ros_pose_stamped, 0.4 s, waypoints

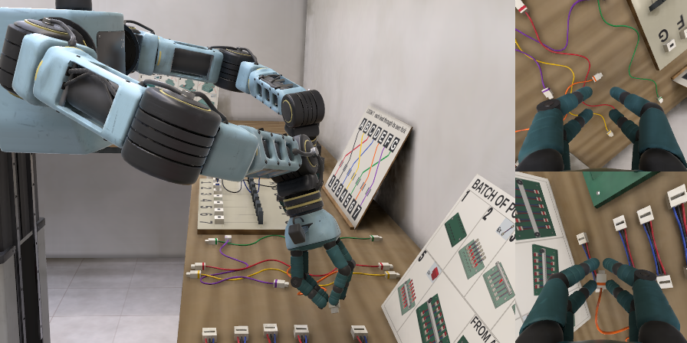R 496 -207 103, 30 -25 -92, -90 24 -36, 3, tips 19 -10 131, 19 10 131, -19 14 133, -19 -14 132. L 470 148 141, 4 26 -96, 51 83 24, 23, tips 18 19 131, 19 -20 131, -19 -20 131, -19 20 131. Base. Camera 378 -1076 509, 0 97 -24, 100 1 3
right_pose: {position: {x: 0.4962, y: -0.2065, z: 0.1026}, orientation: {x: -0.586, y: 0.786, z: -0.194, w: 0.046}}
right_gripper: {position: 0.0035}
right_thumb: {thumb_x: 0.0190, thumb_y: -0.0096, thumb_z: 0.1306}
right_index: {index_x: 0.0186, index_y: 0.0101, index_z: 0.1309}
right_middle: {middle_x: -0.0186, middle_y: 0.0139, middle_z: 0.1326}
right_ring: {ring_x: -0.0186, ring_y: -0.0137, ring_z: 0.1322}
left_pose: {position: {x: 0.4703, y: 0.1475, z: 0.1410}, orientation: {x: -0.263, y: -0.956, z: -0.132, w: 0.016}}
left_gripper: {position: 0.0228}
left_thumb: {thumb_x: 0.0183, thumb_y: 0.0194, thumb_z: 0.1311}
left_index: {index_x: 0.0186, index_y: -0.0196, index_z: 0.1310}
left_middle: {middle_x: -0.0186, middle_y: -0.0198, middle_z: 0.1314}
left_ring: {ring_x: -0.0186, ring_y: 0.0196, ring_z: 0.1310}
base: {forward: 0.0000, left: 0.0000, turn_left: 0.000}

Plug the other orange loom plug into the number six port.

right_pose: {position: {x: 0.4900, y: -0.1903, z: 0.1132}, orientation: {x: -0.500, y: 0.849, z: -0.030, w: 0.167}}
right_gripper: {position: 0.0039}
right_thumb: {thumb_x: 0.0190, thumb_y: -0.0097, thumb_z: 0.1306}
right_index: {index_x: 0.0186, index_y: 0.0105, index_z: 0.1309}
right_middle: {middle_x: -0.0186, middle_y: -0.0004, middle_z: 0.1264}
right_ring: {ring_x: -0.0186, ring_y: -0.0007, ring_z: 0.1272}
left_pose: {position: {x: 0.4672, y: 0.1240, z: 0.1251}, orientation: {x: -0.561, y: -0.799, z: -0.193, w: 0.095}}
left_gripper: {position: 0.0231}
left_thumb: {thumb_x: 0.0183, thumb_y: 0.0198, thumb_z: 0.1312}
left_index: {index_x: 0.0186, index_y: -0.0195, index_z: 0.1311}
left_middle: {middle_x: -0.0186, middle_y: -0.0204, middle_z: 0.1312}
left_ring: {ring_x: -0.0186, ring_y: 0.0205, ring_z: 0.1307}
